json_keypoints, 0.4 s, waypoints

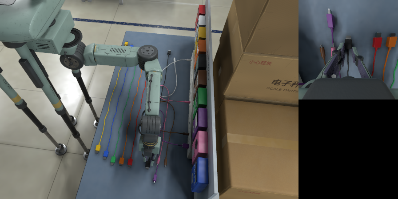R 647 -388 22, -1 -18 -98, -100 4 0, 19. Base. Camera 693 -717 975, -8 56 -82, 99 14 0
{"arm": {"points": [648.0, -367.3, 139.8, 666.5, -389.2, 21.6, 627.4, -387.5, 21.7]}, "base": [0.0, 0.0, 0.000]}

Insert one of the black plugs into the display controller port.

{"arm": {"points": [642.0, -364.9, 158.8, 651.6, -386.2, 40.6, 631.4, -385.9, 40.7]}}
